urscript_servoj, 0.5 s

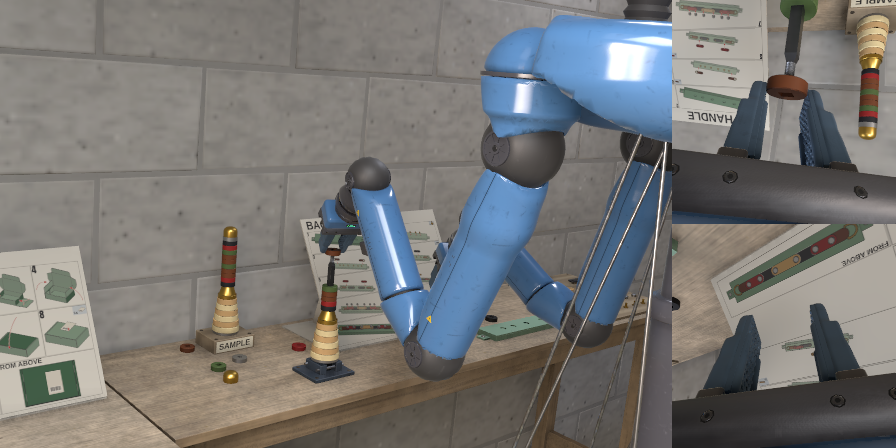R joints 3 7 117 -15 -90 22, 558 -302 128, 51 -29 -81, 50 87 0, 43. L joints -10 15 131 13 -102 -10, 554 85 267, 64 -33 -70, 46 89 0, 30. Torso joints 617. Base. Camera -514 1198 622, 68 -71 -20, -71 -70 8
servoj([0.0585, 0.1165, 2.0370, -0.2642, -1.5767, 0.3881]) # right
rq_move(139) # right
servoj([-0.1717, 0.2619, 2.2895, 0.2219, -1.7724, -0.1734]) # left
rq_move(175) # left
set_torso([0.617])
set_base([0.000, 0.000, 0.0000])

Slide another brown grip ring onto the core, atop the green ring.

servoj([-0.1710, 0.1743, 2.2456, 0.2183, -1.6443, -0.2033]) # left
rq_move(188) # left
set_base([0.000, 0.000, 0.0001])
